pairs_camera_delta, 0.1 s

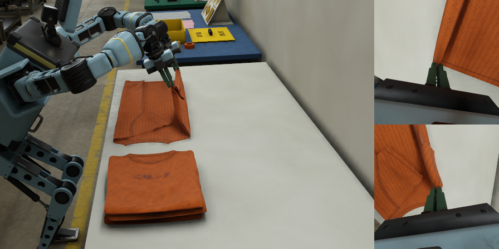R -65 -158 1813, 41 82 39, 91 -39 -13, 4. L -54 -278 2322, 40 83 38, -92 38 13, 4. Base. Camera 1584, -3 -91 -41

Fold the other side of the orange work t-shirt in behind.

R: position x=-21 y=+10 z=+4 rotation rx=+0.4 ry=+0.8 rz=-1.8 grip=+3 | L: position x=-7 y=+2 z=+1 rotation rx=-0.1 ry=+1.0 rz=-2.3 grip=-4 | base forward=+0 left=+0 turn_left=+0.0
